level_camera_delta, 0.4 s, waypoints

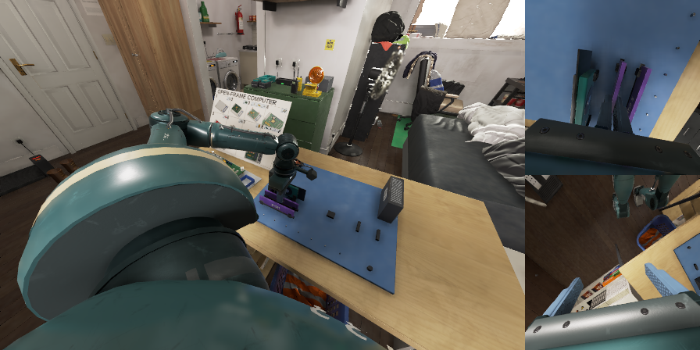R 397 201 -148, 0 100 1, -54 -1 84, 110. L 65 461 423, -1 100 0, -53 0 -85, 5. Base. Head 57 40. Camera 496, 0 64 77, 100 0 0

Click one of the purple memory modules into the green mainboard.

R500500500 L496468503500503499495 B500500500
